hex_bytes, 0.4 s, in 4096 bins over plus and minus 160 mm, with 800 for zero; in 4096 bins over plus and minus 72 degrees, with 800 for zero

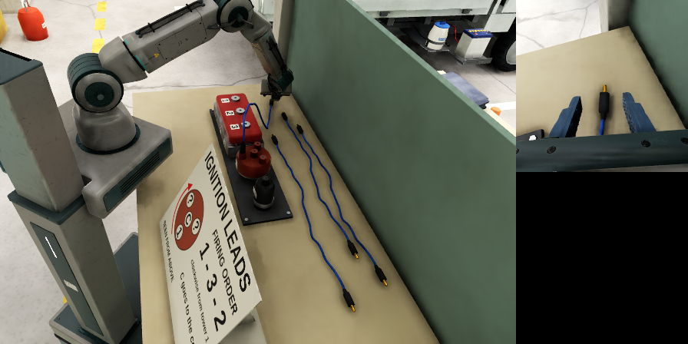R 113 779 1287, -3 70 72, 100 0 4, 52. Base. Camera 839, 5 68 73, 100 -7 0

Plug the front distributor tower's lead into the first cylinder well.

73980E9B08737FE793B6E800800800
